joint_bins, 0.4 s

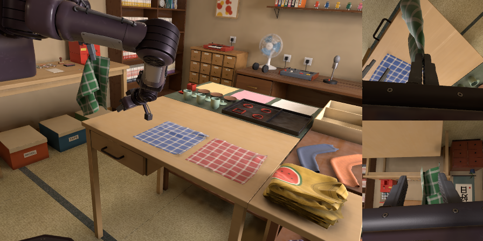R joints 78 57 -113 100 -13 22 49, 483 -87 927, 15 81 -57, -99 12 -10, 50. L joints 135 26 -127 114 -59 17 -63, 486 110 1110, 23 0 -97, 81 56 19, 2. Torso joints 800. Base. Camera -244 -889 1332, 76 52 -39, 59 -81 6

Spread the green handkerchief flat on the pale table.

116 121 130 117 142 140 129 117 132 128 124 128 131 132 73 0 128 128 128 128
